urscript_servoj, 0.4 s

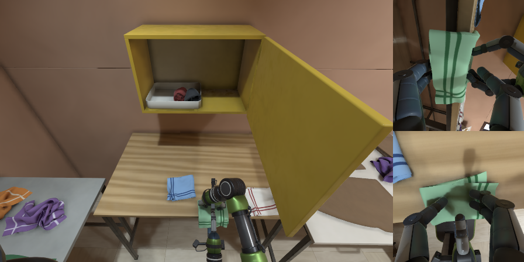R joints -20 8 103 33 -90 106, 520 -12 800, 20 -3 -98, 10 -99 5, 40, tips 0 -29 145, 12 28 147, -12 28 147. L joints -58 -4 69 53 81 124, 478 -16 769, 97 10 -21, 21 1 98, 72, tips 0 45 145, 12 -45 147, -12 -45 147. Torso joints 558. Base. Head 7 39. Camera 117 11 1576, 77 10 -63, 13 -99 0
servoj([-0.3511, 0.1469, 1.7913, 0.5752, -1.5737, 1.8524]) # right
rq_move(175) # right
set_thumb([0.000, -0.029, 0.145]) # right
set_index([0.012, 0.028, 0.147]) # right
set_middle([-0.012, 0.028, 0.147]) # right
servoj([-1.0061, -0.0676, 1.2088, 0.9263, 1.4052, 2.1672]) # left
rq_move(109) # left
set_thumb([0.000, 0.045, 0.145]) # left
set_index([0.012, -0.045, 0.147]) # left
set_middle([-0.012, -0.045, 0.147]) # left
set_torso([0.558])
set_base([0.000, 0.000, 0.0000])
set_head([0.1283, 0.6799])

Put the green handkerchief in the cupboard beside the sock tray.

servoj([-0.3521, 0.1471, 1.7874, 0.5718, -1.5735, 1.8512]) # right
rq_move(173) # right
set_thumb([0.000, -0.030, 0.146]) # right
servoj([-1.0101, -0.0885, 1.2719, 0.9341, 1.3828, 2.1306]) # left
rq_move(131) # left
set_thumb([0.000, 0.039, 0.145]) # left
set_index([0.012, -0.039, 0.147]) # left
set_middle([-0.012, -0.038, 0.147]) # left
set_base([0.000, 0.000, -0.0002])
